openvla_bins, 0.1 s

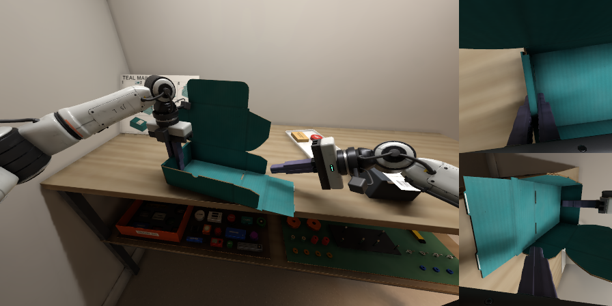R 145 50 485, -78 15 61, -37 -90 -24, 0. L -180 48 542, 0 83 56, 95 18 -27, 9. Base. Head 10 34. Camera 365, 0 -83 -55

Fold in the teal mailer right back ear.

124 124 138 131 127 126 4 128 128 128 128 128 128 0 128 128 128 128 128
